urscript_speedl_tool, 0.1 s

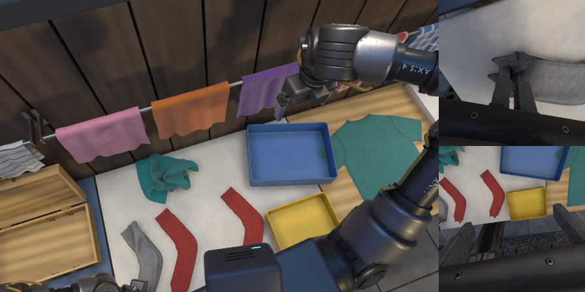R 199 677 413, 0 100 0, 92 0 39, 110. L -265 1268 -3, 1 100 7, 17 -7 98, 7. Camera 1284, 0 91 42, 100 0 0

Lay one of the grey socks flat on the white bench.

speedl(in_tool([0.000, 0.000, 0.000, 0.00, 0.00, 0.00]), a=5) # right
rq_move(0) # right
speedl(in_tool([0.000, 0.009, 0.000, -0.03, 0.00, 0.00]), a=5) # left
rq_move(242) # left
